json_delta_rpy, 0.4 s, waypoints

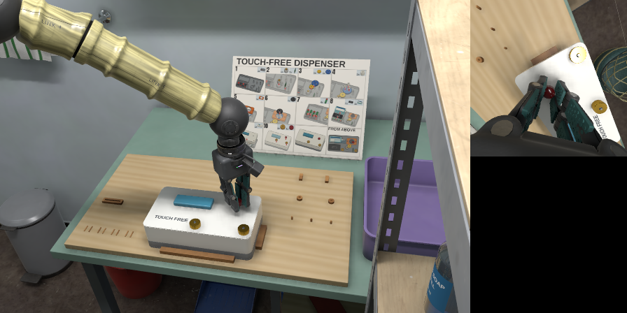R 570 -631 129, 0 0 -100, -57 82 0, 18. Base. Camera -252 -736 866, 80 10 -59, 6 -99 -8

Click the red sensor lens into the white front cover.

{"arm": {"position": {"x": 0.8, "y": 0.0, "z": -11.4}, "rotation": {"roll": 0.0, "pitch": -0.1, "yaw": 0.0}, "grip": 0.07}}
